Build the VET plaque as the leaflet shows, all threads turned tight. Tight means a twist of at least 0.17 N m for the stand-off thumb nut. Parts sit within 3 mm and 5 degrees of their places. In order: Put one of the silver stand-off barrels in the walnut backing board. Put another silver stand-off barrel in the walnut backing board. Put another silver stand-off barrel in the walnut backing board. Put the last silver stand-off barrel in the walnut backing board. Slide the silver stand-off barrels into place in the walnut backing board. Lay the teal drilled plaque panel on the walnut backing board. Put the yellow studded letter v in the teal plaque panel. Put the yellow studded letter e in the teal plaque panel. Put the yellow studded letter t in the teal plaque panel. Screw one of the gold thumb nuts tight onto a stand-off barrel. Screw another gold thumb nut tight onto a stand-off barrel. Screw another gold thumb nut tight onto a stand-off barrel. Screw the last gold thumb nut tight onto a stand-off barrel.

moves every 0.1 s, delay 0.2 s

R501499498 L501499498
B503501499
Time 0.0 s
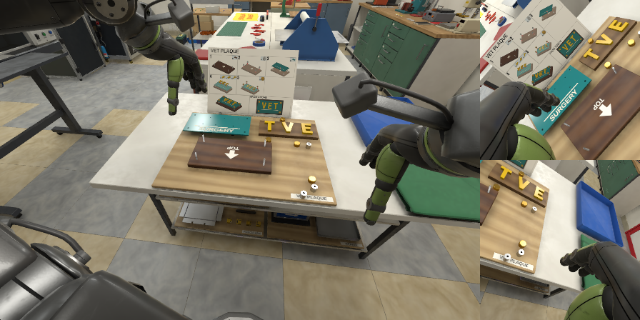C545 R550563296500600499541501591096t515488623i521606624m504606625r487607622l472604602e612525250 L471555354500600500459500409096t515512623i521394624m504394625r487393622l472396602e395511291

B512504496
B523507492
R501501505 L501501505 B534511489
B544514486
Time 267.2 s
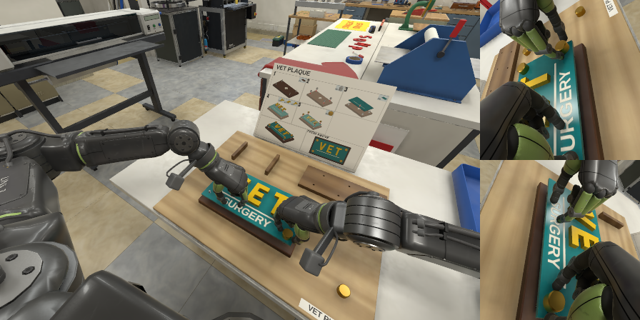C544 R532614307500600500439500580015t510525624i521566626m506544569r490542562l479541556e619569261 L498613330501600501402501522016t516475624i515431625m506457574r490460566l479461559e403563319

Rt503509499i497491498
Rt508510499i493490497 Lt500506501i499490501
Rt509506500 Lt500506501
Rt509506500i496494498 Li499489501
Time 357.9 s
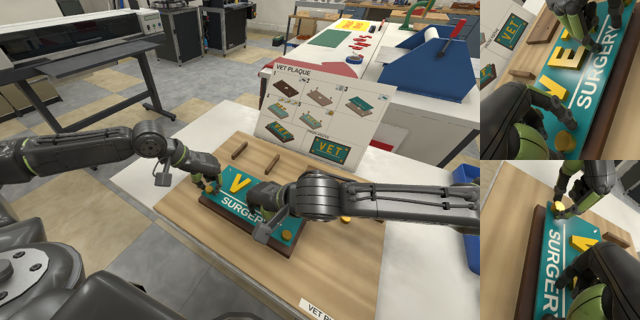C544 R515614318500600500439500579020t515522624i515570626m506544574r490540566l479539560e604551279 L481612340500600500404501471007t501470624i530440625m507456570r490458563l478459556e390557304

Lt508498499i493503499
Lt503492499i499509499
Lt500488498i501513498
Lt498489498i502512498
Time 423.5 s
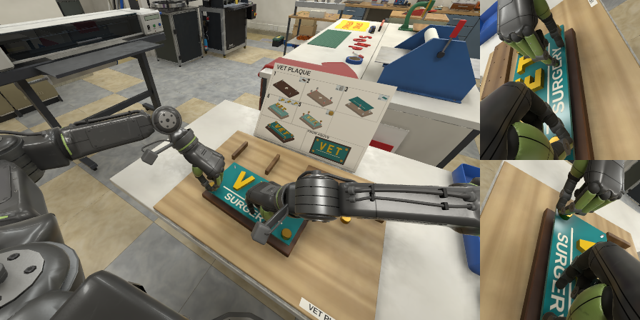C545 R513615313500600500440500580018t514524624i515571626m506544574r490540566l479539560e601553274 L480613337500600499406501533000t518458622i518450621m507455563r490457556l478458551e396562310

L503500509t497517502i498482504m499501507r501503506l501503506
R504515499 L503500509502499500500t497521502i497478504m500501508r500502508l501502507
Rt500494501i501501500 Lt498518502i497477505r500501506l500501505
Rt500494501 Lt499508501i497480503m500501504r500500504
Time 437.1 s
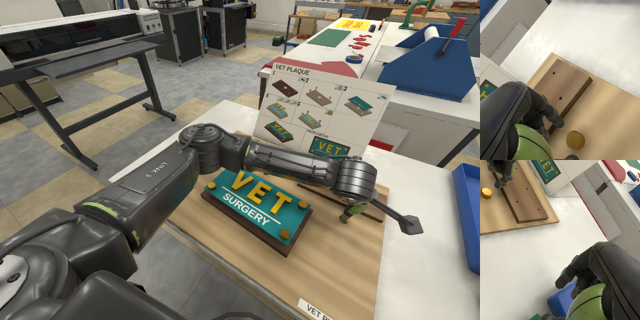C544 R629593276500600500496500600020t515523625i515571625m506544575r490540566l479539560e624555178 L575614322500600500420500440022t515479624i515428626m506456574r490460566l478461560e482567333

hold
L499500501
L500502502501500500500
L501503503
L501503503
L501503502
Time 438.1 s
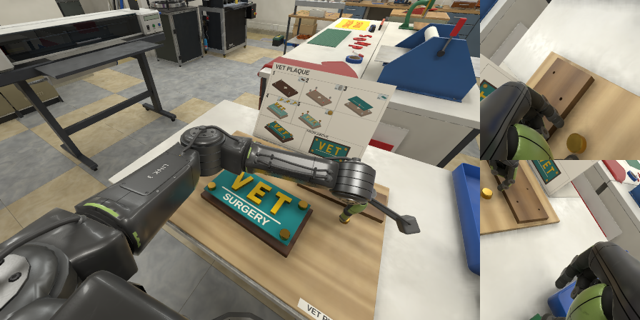C544 R629593276500600500496500600020t515523625i515571625m506544575r490540566l479539560e624555178 L577617323500600500420500440022t515479624i515428626m506456574r490460566l478461560e483568332

L499504500
L499504499
L499504499
L498504499
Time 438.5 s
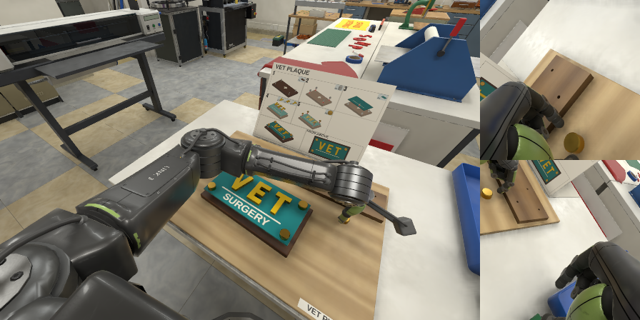C544 R629593276500600500496500600020t515523625i515571625m506544575r490540566l479539560e624555178 L577619324500600500420500439022t515479624i515428626m506456574r490460566l478461560e483570332

L498504500
L499504500
L499504500
L499504499
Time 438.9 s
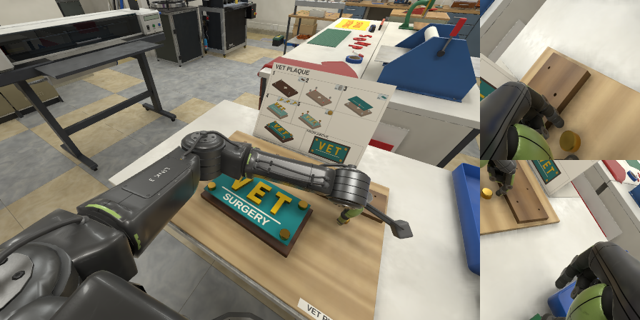C544 R629593276500600500496500600020t515523625i515571625m506544575r490540566l479539560e624555178 L577621324500600500420500440022t515479624i515428626m506456574r490460566l478461560e483571332

L499503499
L499501499
hold
hold
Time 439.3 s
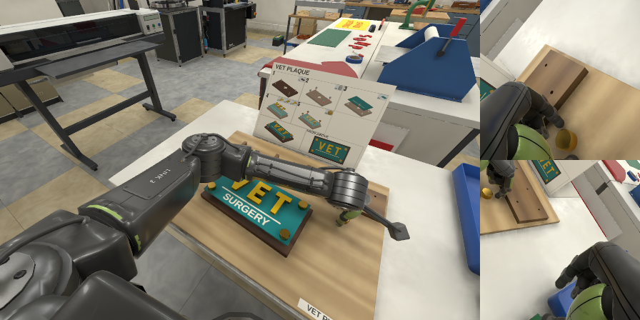C544 R629593276500600500496500600020t515523625i515571625m506544575r490540566l479539560e624555178 L577623324500600500420500439022t515479624i515428625m506456574r490460566l478461560e483573331

L498499500t500496500i500505500
hold
Li500506500
Lt499497501i500506500
Lt499497500i500507499
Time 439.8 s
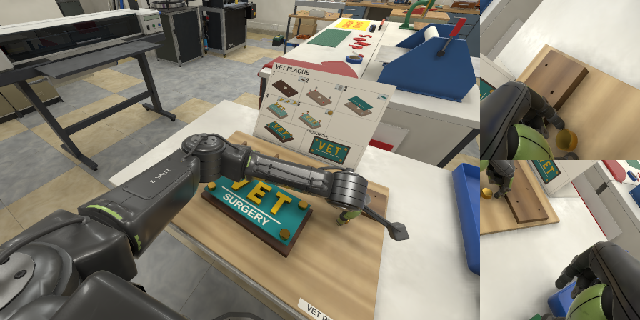C544 R629593276500600500496500600020t515523625i515571625m506544575r490540566l479539560e624555178 L577623324500600500420501439018t516476624i515430626m506456574r490460566l478461560e483573331

Lt500496500i501507499
L499499499t500495500i501507500
Lt500499500i500501500
Lt500494498i500505498m500500499r500500499l501499499
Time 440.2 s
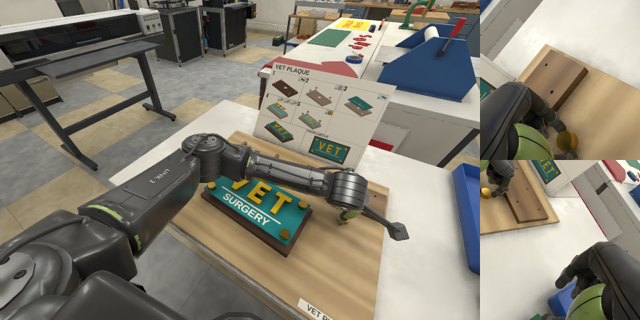C544 R629593276500600500496500600020t515523625i515571625m506544575r490540566l479539560e624555178 L576623324500600500420500439012t515474625i515436625m506456574r490460566l478461560e483573331

Lt501489497i501509497m500500497r500500497l501500497
Lt501486496i502512496l501500497
Lt501488497m500500497r500500497l501500497
Lt501487497i502512496m500500497r500500497l501500497
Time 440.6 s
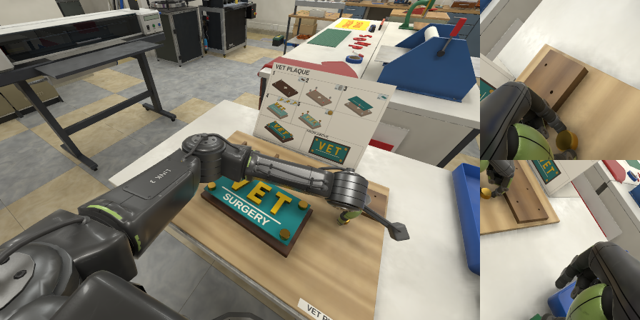C544 R629593276500600500496500600020t515523625i515571625m506544575r490540566l479539560e624555178 L577624324500600500420500439011t515472624i515438625m507456572r490460564l479461558e483573331

Lm500500497
Lm500500497r500500497l500500498
hold
R496499501 L499497500m500500497r500499497l500500498
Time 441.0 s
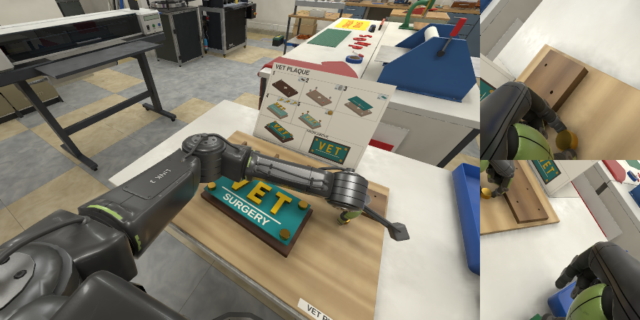C544 R629593276500600500496500600020t515523625i515571625m506544575r490540566l479539560e624555178 L577623324500600500420500439010t515472624i515438625m507456569r490460561l479461555e483573331

R485500505500498500500 L499489500
R471501510500496500500 L498478500m500500497r500499498l500499498
R459501515500494499500 L498467500e502480504
R451502518500493499500 L497459500t502487497m500499497r499499498
R449503519500492500500 L488460505
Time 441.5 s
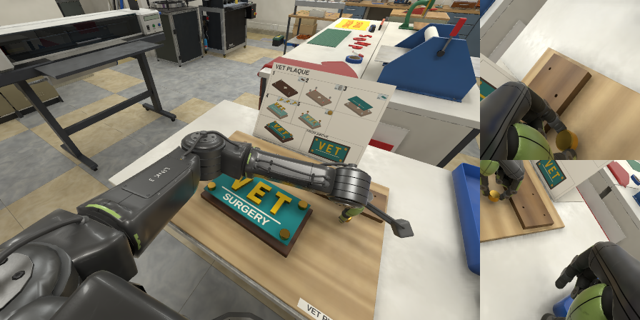C544 R623593278499600500493500600020t515523625i515571625m506544575r490540566l479539560e625554180 L577619324500600500420501439010t515472624i515438625m507456565r490459558l479461552e482570332

R448503519500492500500 L477466511r500499499l500499499
R448503519500492500500 L466480518
R447502519500492500500e510488541 L459492521
R447503519500492500500e508487547 L457499522
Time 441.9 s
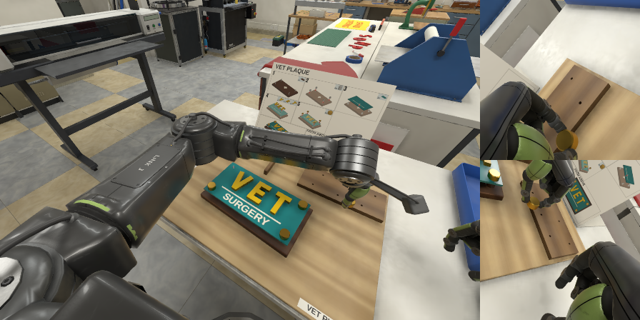C544 R602595286500600500482500598020t515523625i515571625m506544575r490540566l479539560e630551191 L572603326500600501420501440010t515472624i515438625m507455563r490458556l478460551e478561335

R448503519501492500500e505488550 L457499522
R448503519501492500500e501489555 L458499521
R448502519500492500500 L458499521
R448503519500492501500 L457499522500500501500e456495498
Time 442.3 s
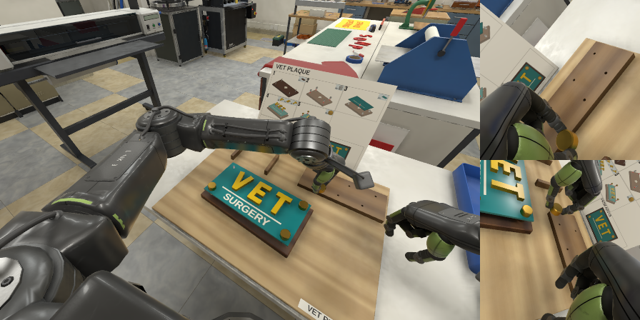C544 R580597295501600500470500595020t515523625i515571625m506544575r490540566l479539560e634546212 L554601336501600501420501439010t515472624i515438625m507455563r490458556l478459551e460561338

R448503519500493501500 L457499522
R448502518500493500500 L457499522
R448502518501492500500e475495558 L458499521
R448503519501492500500e473496554 L458499521
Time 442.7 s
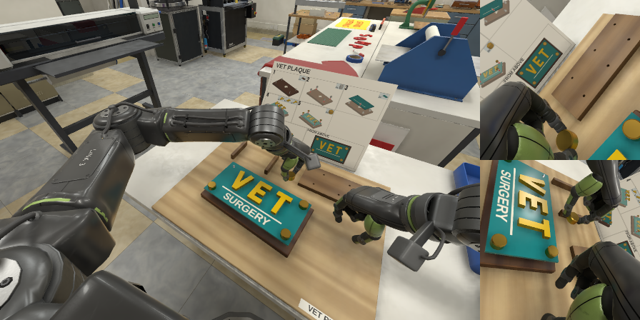C544 R557598303500600499459501591020t515523625i515571625m506544575r490540566l479539560e630542238 L536600345500600501420500439010t515472624i515438625m507455563r490458556l478459551e440559337

R449503519500492500500e468499551 L458498522
R449504518500492500500e464500547 L458499522499500501500
R451505517501492500500 L459499521
R458514515501494501500 L461500519
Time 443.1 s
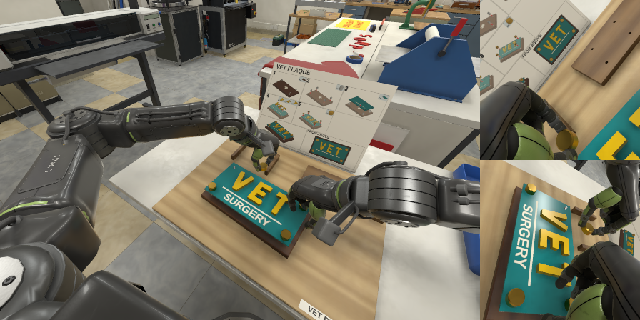C544 R535600312501600499448501585020t515523625i515571625m506544575r490540566l479539560e618541262 L518601355500600501420501440010t515472624i515438625m507455563r490458556l478459551e422559331

R468524511501496501500 L465501517
R484527505 L476504512
R497523501 L488507506
R502513499 L496506501
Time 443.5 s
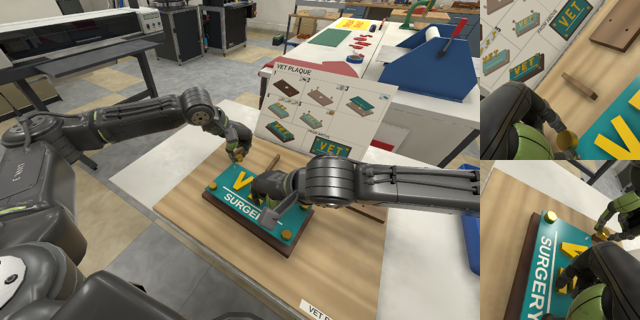C544 R516607319501600500440501580020t515523625i515571625m506544575r490540566l479539560e604545278 L501602364500600500420500440010t515472624i515438625m507455563r490458556l478459551e410558324

R502504498500500500500 L500501499
hold
hold
hold
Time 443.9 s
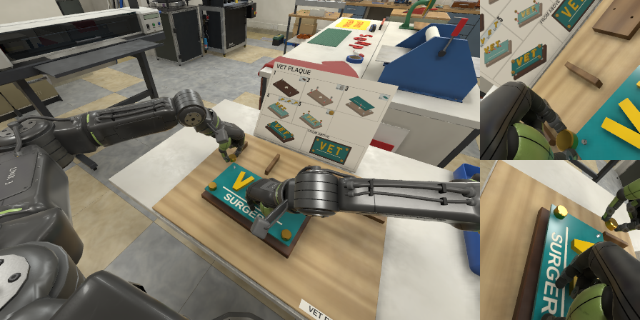C544 R515613319500600500440500580020t515523625i515571625m506544575r490540566l479539560e603550279 L497604366500600500420500440010t515472624i515438625m507455563r490458556l478459551e408559323

hold
R502499498 L502499498
R503499498
L502499498
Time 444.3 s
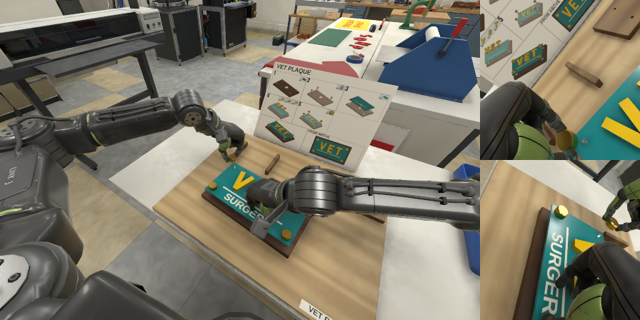C544 R515613319501600500440500580020t515523625i515571625m506544575r490540566l479539560e603550279 L497604366500600500420500439010t515472624i515438625m507455563r490458556l478459551e408559323

hold
hold
hold
R500501498
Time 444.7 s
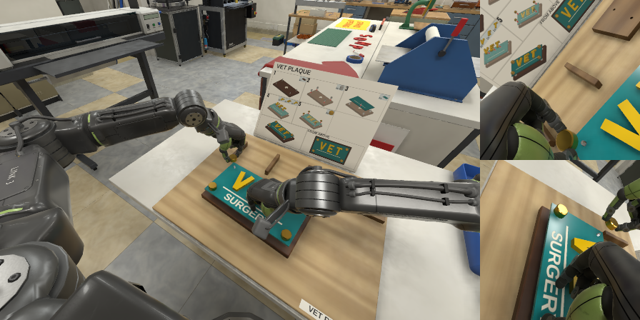C544 R516613319501600500440500580020t515523625i515571625m506544575r490540566l479539560e603550278 L498604366499600500420500439010t515472624i515438625m507455563r490458556l478459551e408559323

R501504498
R501506499
R501509499
R501511499
R502513499
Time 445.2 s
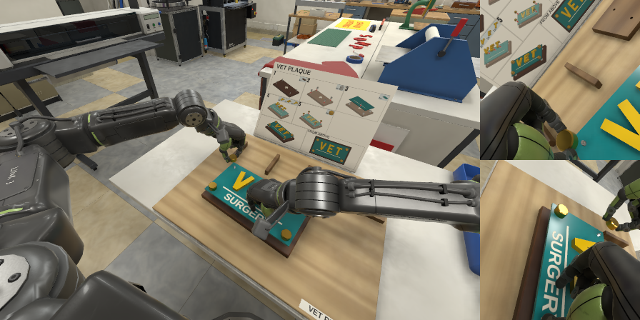C544 R516614319500600500440500580020t515523625i515571625m506544575r490540566l479539560e603551279 L498604366500600500420500439010t515472624i515438625m507455563r490458556l478459551e408559323

R502513498i499500500
R502513498
Rt501502500
hold
hold
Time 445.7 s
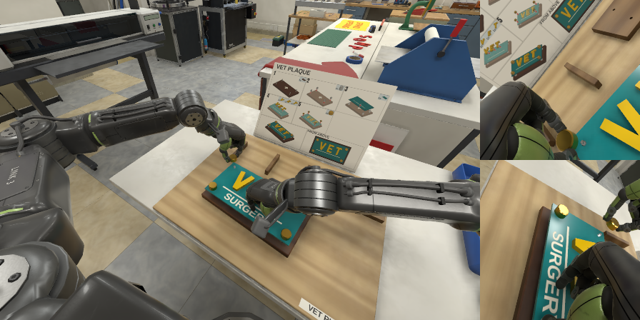C544 R515614320501600500440501580020t514522624i515570625m506544575r490540566l479539560e603551280 L498604366500600500420500439010t515472624i515438625m507455563r490458556l478459551e408559324

R503514498i500501501 L501500499
Rt502503500 L502502498
L503504498
R502515498 L503504498
Rt502504500 L503504498
Ri500502501 L502505499
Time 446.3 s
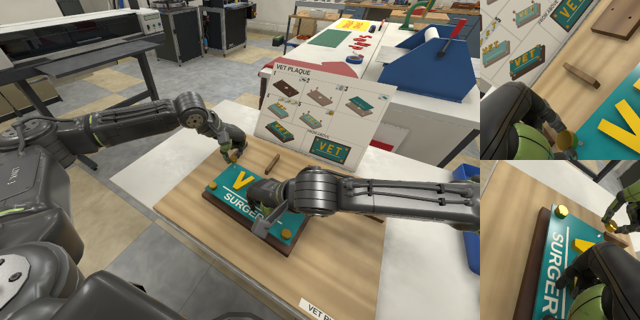C544 R515614320500600500440500580020t514522624i515570625m506544574r490540566l479539560e603551280 L498605366499600500420500439010t515472624i515438625m507455563r490458556l478459551e409560324

L501505500
Rt503505501 L500505500
Ri500503500 L500504500
L500505500
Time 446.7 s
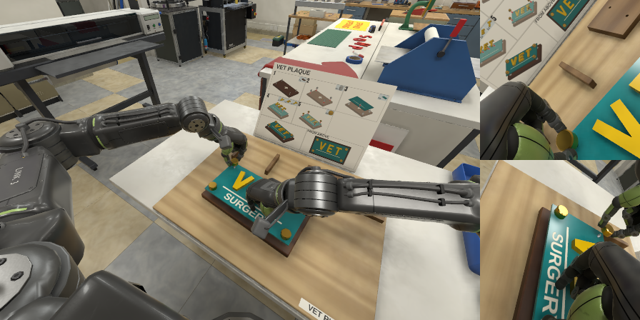C544 R515614320500600501440499580020t514521624i515570626m506544574r490540566l479539560e603551280 L499608365499600500420500439010t515472624i515438625m507455563r490458556l478459551e409561324

R502515499 L500505500
R502514499t503504500 L500505500
L500505500
L501504500
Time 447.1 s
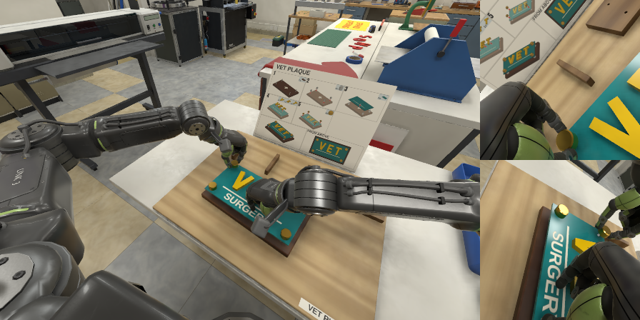C544 R515614320501600500440501580020t515523625i515571625m506544575r490540566l479539560e603551280 L499610365499600500420500439010t515472624i515438625m507455563r490458556l478459551e409561324

L501503500
L500499500
hold
hold
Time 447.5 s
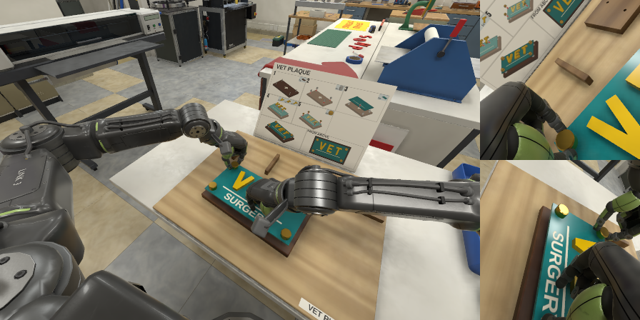C544 R516614320501600500440501580020t515523625i515571625m506544575r490540566l479539560e603551280 L499612365500600500420500439010t516471624i515438625m507455563r490458556l478459551e409562324

Rt503504499
hold
Ri499502501 L500499500
Rt503505500i499502501 Lt501495499i501505499m500500501r500500501l500500501
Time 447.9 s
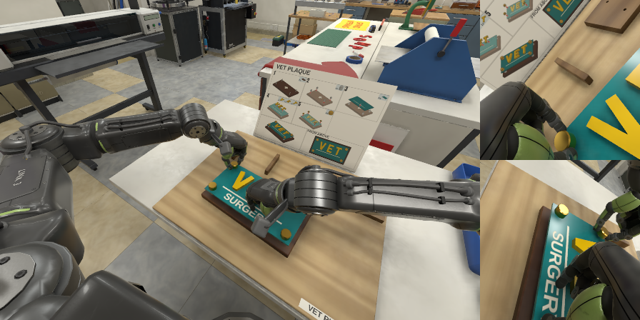C544 R515614320501600500440501580020t515523625i515571625m506544575r490540566l479539560e603551280 L499611365500600500420500439010t516471624i515438625m507455563r490458556l478459551e409562324

Lt500504500i500496500m500500502r500501502
Lt500505500i500495500m500500503r500501503l500501502
Li499496500l501501502
Lt501502500m500500502r500500502l501501502
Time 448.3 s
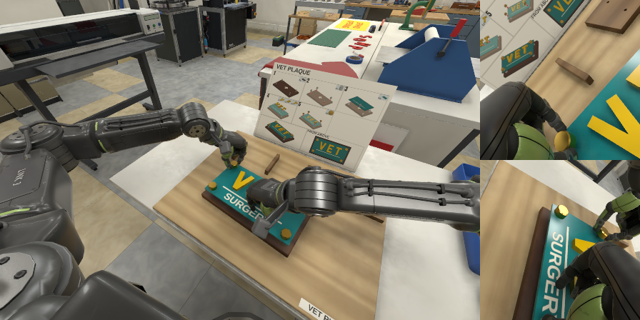C544 R515614320500600500439500580020t515522624i515570625m506544575r490540566l479539560e603551280 L499611365499600500420500439011t516472625i516437625m507455563r490458557l478459552e409562324

Rt504506500 Lt502500500m500500502
Lt502499500i500501500r500500502l500500501
Lt501495499i501505499m500500502l500500501
Ri499502500 Lt500490498i501510498l500500501
Lt500487498i502513498
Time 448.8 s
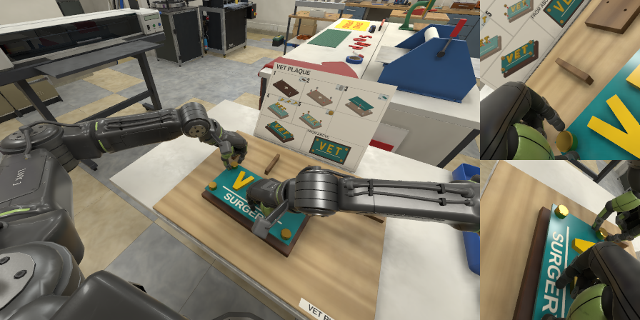C544 R515614320500600500439500580020t515523624i515571626m506544575r490540566l479539560e603551280 L499611365499600500420500439017t517475624i515433625m507455567r490459560l479460554e409562324

Lt497489498i502512498
Lm500500501r500500501l500500501
Lt496489498i502511497
Lt496488497i503512496
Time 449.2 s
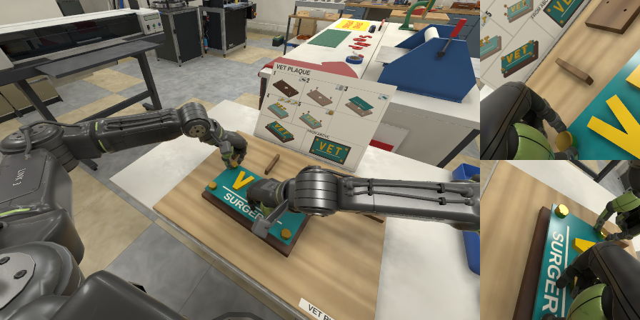C544 R516614320500600500439500580020t515523624i515571625m506544575r490540566l479539560e603551280 L499611365500600500420500439011t517471624i516437625m507455568r490459561l478460555e409562324

Lt496487497i505512496
Lt496486497i505513496
Lt497485498i503513497
Ri500500501 Lt499485498i501513496
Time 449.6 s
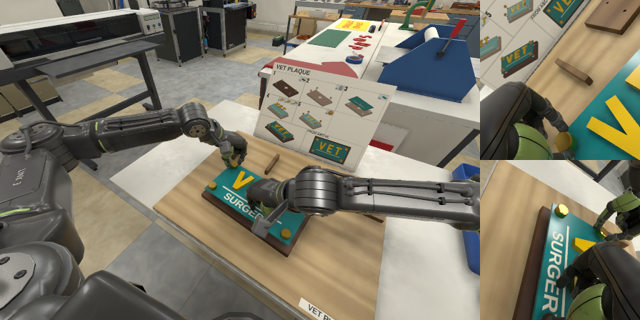C544 R516614320500600500440500580020t515523624i515572625m506544575r490540566l479539560e603551280 L499611365500600500420500439010t512471624i519438625m507455569r490459562l478460556e409562324

Lt501485498i500512496
Lt496496499i503502499
Lt495499500i504499500
Ri500500499 Lt496501500i504498500
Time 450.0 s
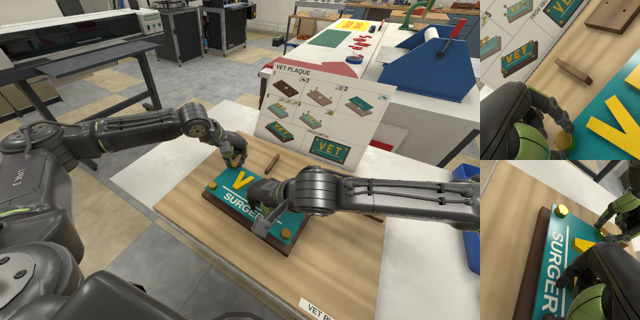C544 R516614320500600500440500580020t515523625i515571626m506544574r490540566l479539560e603551280 L499611365499600500420500439005t505468625i526442625m507455569r490459562l478460556e409562324

Lt501503500i500496500
L500500500500501499500t508506500i493493500
Rt503505499 Lt514507500i487493500
L500499500500500500500t515505500i487495500
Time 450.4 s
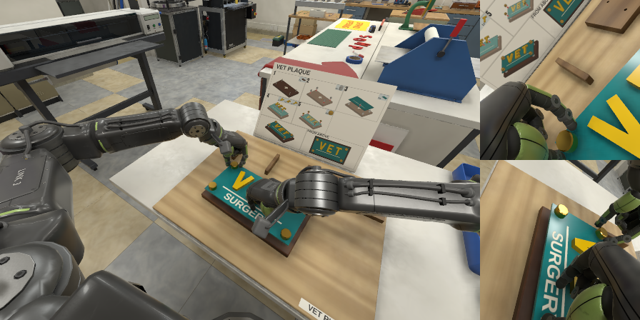C544 R516614320500600500440500580020t515523625i515571625m506544575r490540566l479539560e603551280 L499611365499600500420500439006t500469625i530440625m507455569r490459562l478460556e409562324

Lt510500499i492501500
Lt504493498i497507499
Ri501500501 Lt501488498i501512498
Lt498488498i502513497
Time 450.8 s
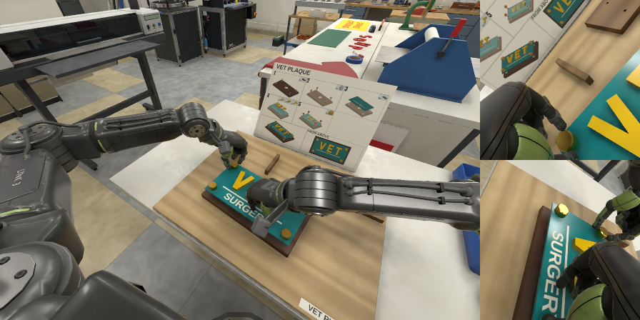C544 R516614320501600500440501580020t515522624i515571625m506544575r490540566l479539560e603551280 L499611365500600500420500440016t517474625i516433625m507455569r490459562l478460556e409562324

Rt503506500 Lt497489498
Rt502506500i500500501 L500500500
Lt496488497i503512496
Rt502506500 Lt495487497i504512496m500500501
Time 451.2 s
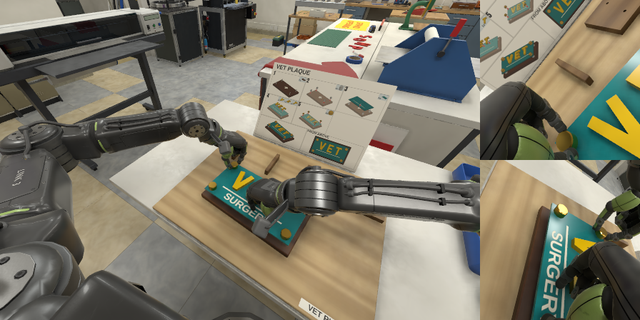C544 R516614320500600500440500580020t516522624i515571625m506544575r490540566l479539560e603551280 L499611365500600500420500440011t516472625i516437625m507455569r490459562l478460556e409562324

Li505513496
Rt502506500 Lt496485498i504513497
Li503513497
Lt499485498i501513497
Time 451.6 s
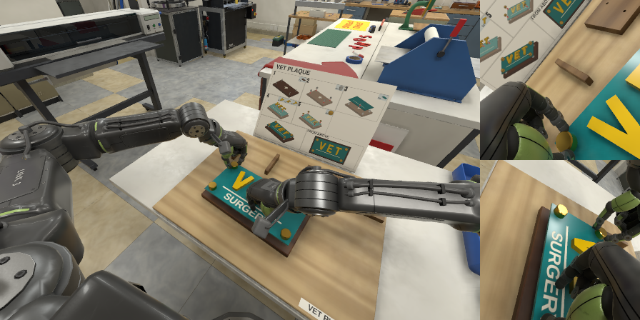C544 R516614320500600500440500580020t516523624i515571626m506544575r490540566l479539560e603551280 L499611365500600500420500440010t511471625i520438625m507455570r490459562l478460556e409562324

Lt496495499i503504499
Rt501506500 Lt496498499i504501499
Lt495500499i504499499
Lt498502500i501497500
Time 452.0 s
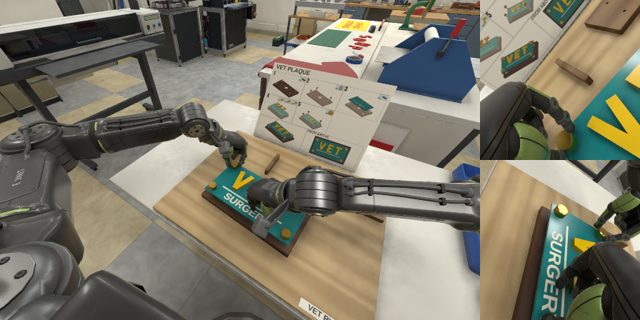C544 R516614320500600500440500580019t516523625i515571626m506544575r490540566l479539560e603551280 L499611365500600500420500440005t504468625i527442625m507455570r490459562l478460556e409562324

Rt501506499i500500499 Lt504505500i495494500
Lt512507500i489493500
Lt516506500i486494500
Lt512502500i490498500
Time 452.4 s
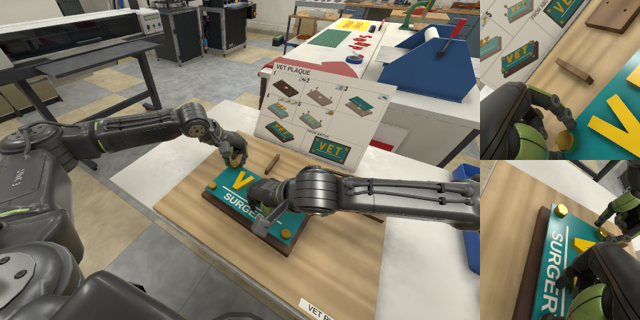C544 R516614320500600500440500580019t515523625i515571626m506544575r490540566l479539560e603551280 L499611365500600500420500440008t501470624i529439625m507455570r490459562l478460556e409562324

Lt506496499i495504499
Lt502490498i500511498
Rt501505500i500500501 Lt501487498i502513498
Lt498489498
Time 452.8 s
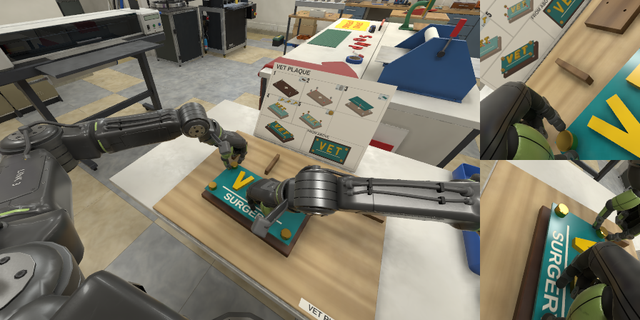C544 R516614320501600499440501580019t515523624i515571625m506544575r490540566l479539560e603551280 L499611365500600500420500440014t517474624i515434625m507455570r490459562l478460556e409562324

Lt497489498i502512497
Lt497489497i503512496
Lt496488497i504512496
Lt496487497i505512496
